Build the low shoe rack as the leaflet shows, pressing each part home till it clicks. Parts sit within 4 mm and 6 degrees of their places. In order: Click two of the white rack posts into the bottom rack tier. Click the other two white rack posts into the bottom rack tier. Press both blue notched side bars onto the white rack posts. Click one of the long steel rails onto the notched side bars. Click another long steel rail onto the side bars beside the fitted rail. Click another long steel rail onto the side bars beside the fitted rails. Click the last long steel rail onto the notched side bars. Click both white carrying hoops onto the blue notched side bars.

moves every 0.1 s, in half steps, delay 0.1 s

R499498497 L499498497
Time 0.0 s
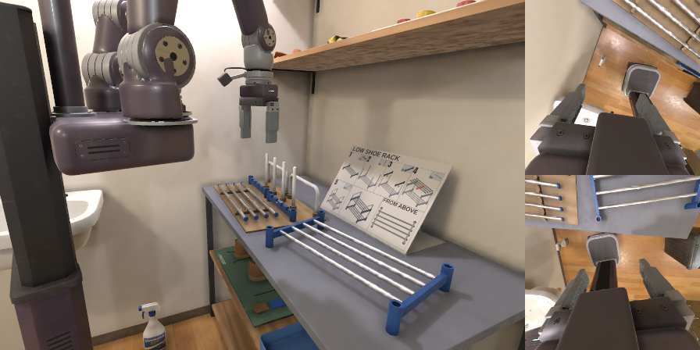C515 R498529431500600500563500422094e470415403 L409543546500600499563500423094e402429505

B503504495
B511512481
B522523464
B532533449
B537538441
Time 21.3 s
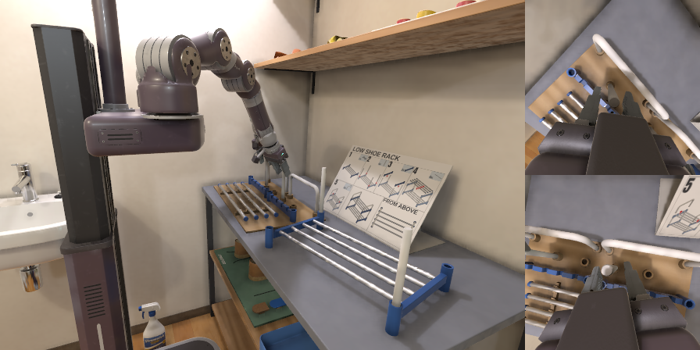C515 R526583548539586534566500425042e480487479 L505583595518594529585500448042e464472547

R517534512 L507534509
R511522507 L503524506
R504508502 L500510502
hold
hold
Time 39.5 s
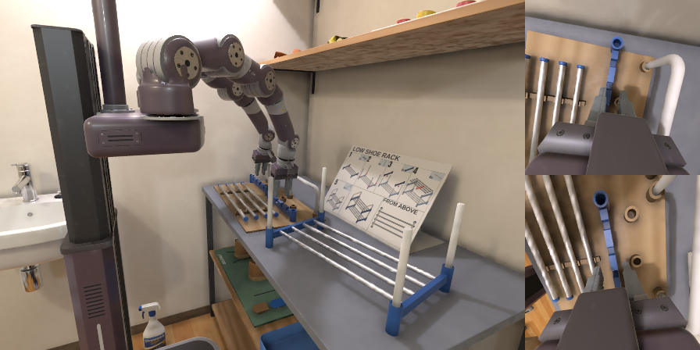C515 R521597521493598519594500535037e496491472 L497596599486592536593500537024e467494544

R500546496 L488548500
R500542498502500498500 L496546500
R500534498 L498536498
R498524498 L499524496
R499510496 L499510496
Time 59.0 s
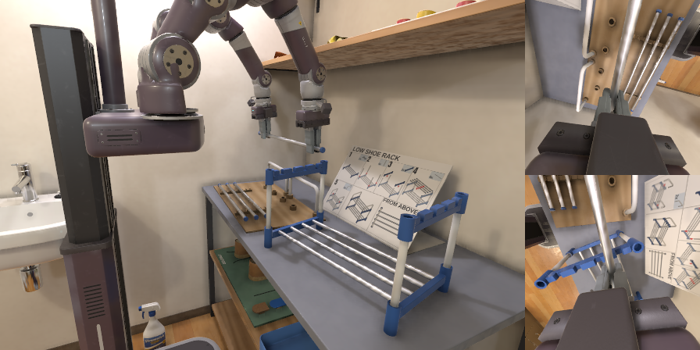C515 R544544471509599506589489544011e498437441 L505544548509599507411511456012e457437520

R571498414503496492500 L559498397499496492500
R571498414503496492500 L559498397501496492500
R571498416503496492500 L559496397501496492500
R569500416503496492500 L559496397499496492500
R569500416501496492500 L561498399499496492500
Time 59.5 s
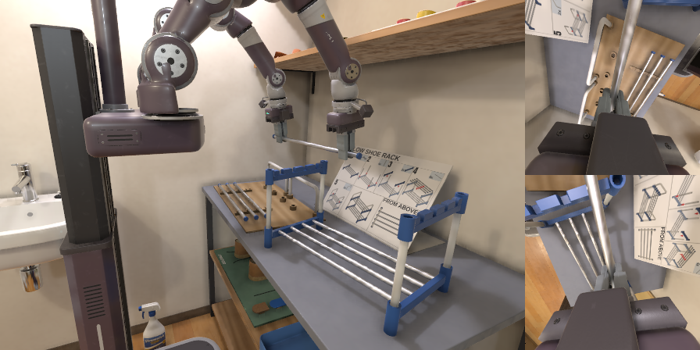C515 R563544448514598510586483549011e507439427 L520544522513598511415517451012e464438505

R569500416501496492500 L561498399499496492500
R571498416503496492500 L561496397499496490500
R569500414503496492500 L559496397499498490500
R569500416501496490500 L559496399499498490500
R569504416501496490500 L559500401499498492500
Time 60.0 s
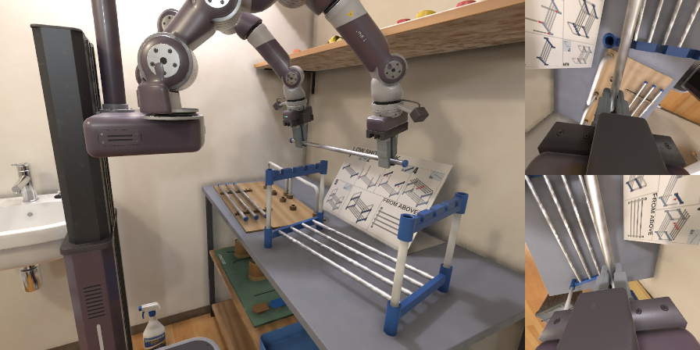C515 R582544424518597515582477553011e516446413 L536544497518597515419524447012e471444491

R566512420501496492500 L558506404499498492500
R559524431501498492500 L551520416499498492500
R547532445501498494500 L541530433499498492500
R526534469 L523532459
R507530489 L508528481
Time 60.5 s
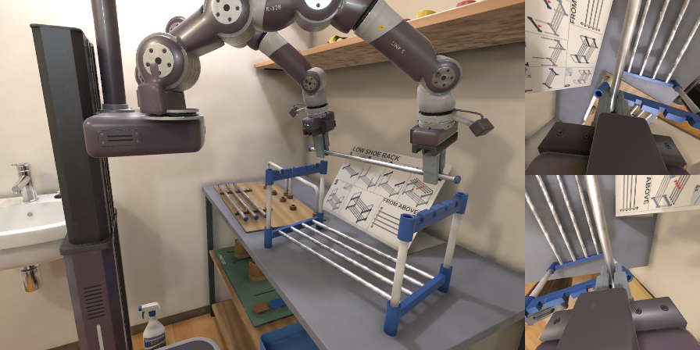C515 R599549404523596518578471556011e524461402 L549549474522596519422529444012e479457478

R498518500 L501514494
R496506503500502498500
hold
R496500501
hold
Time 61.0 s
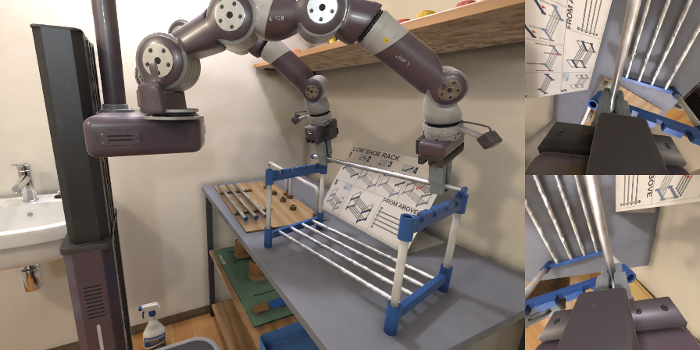C515 R600553402524595518577470556011e525465400 L550553472523596518423529444012e480460477

hold
hold
R493504507 L501502504
R491510507 L501510508
R491516507 L501516506
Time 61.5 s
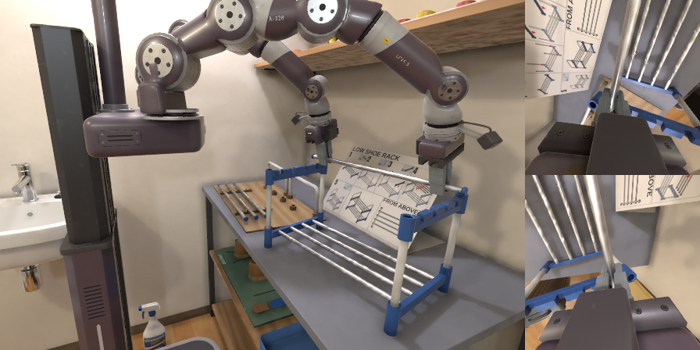C515 R600553402524595518578470556011e525465400 L551554472523596518422529444012e480461477

R493518505 L500518502
R496520503 L500518500
R496520503 L500518498
R496518503 L500516500
R494516503 L500514500
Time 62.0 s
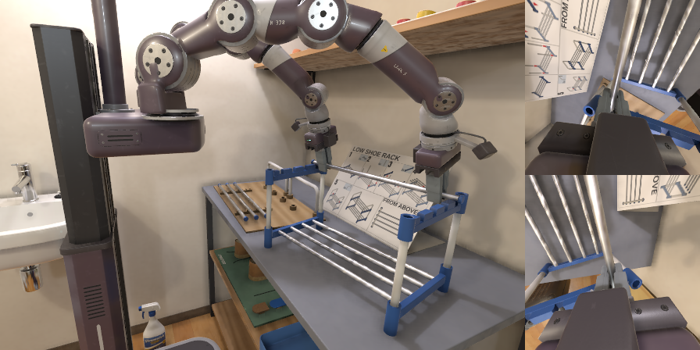C515 R600558402524595517578470555011e526468401 L551559473523596517422529444012e481464477

R494510503 L500508500
R494504503500500500500
hold
hold
R494498503500500500510 L500498500500500498510
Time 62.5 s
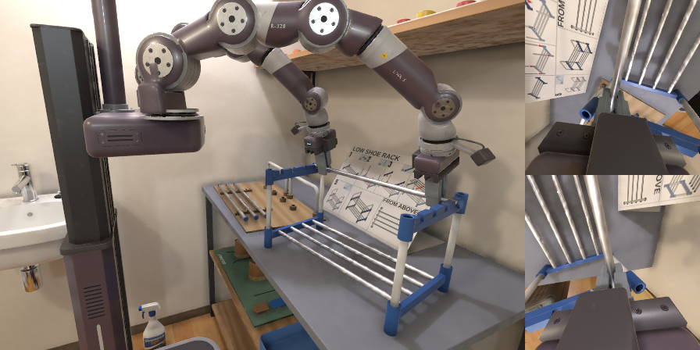C515 R600561402524595518578470555011e526470401 L551561473523596518422529444012e482465477

R494498503500500500505 L500498500500500498505
L500498500
hold
hold
R498498500500500500484 L498498502498500500484
